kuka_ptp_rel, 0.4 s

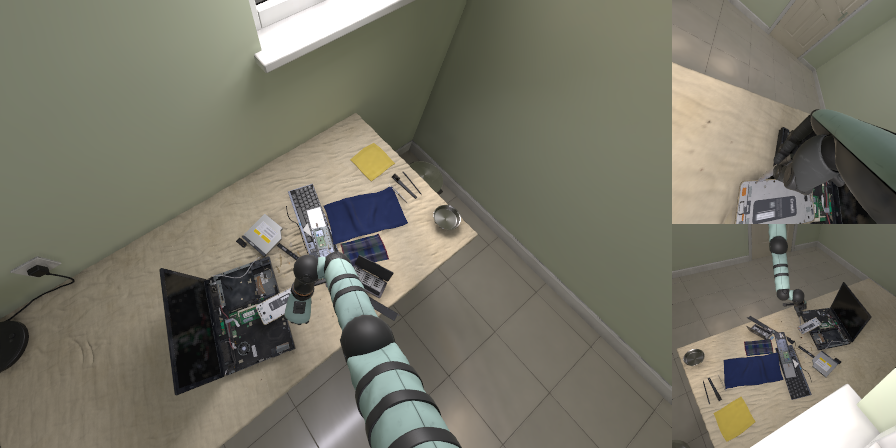R joints 19 28 30 -75 -68 -98, 374 19 859, 26 14 -96, -78 61 -12, 0, tips 15 39 123, 21 53 125, 5 50 123, -12 43 55, -28 40 51. Torso joints 596. Base. Camera 246 -34 1777, 30 -22 -93, -59 -81 0

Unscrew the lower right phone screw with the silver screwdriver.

PTP_REL {A1 -4.98, A2 -0.24, A3 3.05, A4 3.95, A5 -10.57, A6 -18.05}
